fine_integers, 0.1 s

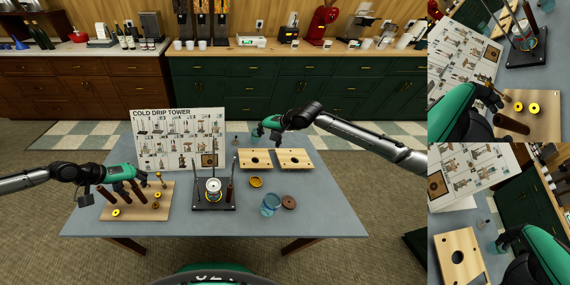R 559 -229 943, 12 -21 -97, 83 56 -1, 70, tips 15 4 125, 24 89 126, 6 89 125, -10 40 66, -22 39 60. L 377 292 865, 0 1 -100, -64 77 1, 44, tips 15 -17 124, 24 -76 125, 6 -76 125, -10 -40 66, -22 -39 59. Base. Head 0 43. Camera 103 0 1389, 70 0 -72, 0 -100 0
55942,-22883,94340,13679,25869,-1874,7017,1522,426,12457,2382,8944,12578,621,8943,12550,-1022,3994,6583,-2176,3944,5968,37669,29187,86455,10725,-29528,-96,4430,1467,-1690,12402,2360,-7620,12512,617,-7618,12517,-956,-3988,6625,-2158,-3913,5947,0,0,0,15,7516

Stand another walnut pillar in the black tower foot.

55940,-22886,94342,13679,25869,-1873,7046,1533,433,12459,2378,8993,12573,617,8959,12551,-1036,4005,6566,-2104,3919,5904,37680,29174,86323,10585,-29546,32,2315,1468,-2870,12403,2360,-6484,12512,616,-6432,12517,-960,-3962,6593,-2069,-3867,5987,11,-2,0,-14,7499
